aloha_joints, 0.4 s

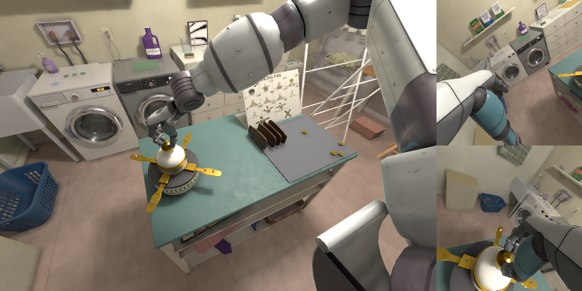R joints 133 37 -132 117 65 -30 53, 643 -45 238, 1 -1 -100, 75 66 0, 29, tips 22 33 153, 34 83 154, 9 82 155. L joints 13 84 46 125 90 -98 31, 454 477 558, 0 0 -100, -100 0 0, 119, tips 21 14 152, 30 -130 154, 6 -130 154. Torso joints 529. Base. Head -25 46. Camera 150 -35 686, 63 -29 -72, -42 -91 0
[0.233, 1.461, 0.796, 2.180, 1.562, -1.707, 0.533, 1.00, 0.021, 0.014, 0.152, 0.030, -0.130, 0.154, 0.006, -0.130, 0.154, 2.316, 0.649, -2.306, 2.042, 1.138, -0.528, 0.926, 0.24, 0.022, 0.033, 0.153, 0.034, 0.083, 0.154, 0.009, 0.082, 0.155, 0.529, 0.000, 0.000, 0.000, -0.437, 0.804]

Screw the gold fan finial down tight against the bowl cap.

[0.233, 1.465, 0.795, 2.180, 1.564, -1.705, 0.536, 1.00, 0.021, 0.014, 0.152, 0.030, -0.130, 0.154, 0.006, -0.130, 0.154, 2.350, 0.628, -2.373, 1.966, 1.639, -0.354, 0.226, 0.24, 0.022, 0.034, 0.153, 0.034, 0.082, 0.154, 0.009, 0.082, 0.155, 0.529, 0.000, 0.000, 0.000, -0.436, 0.804]
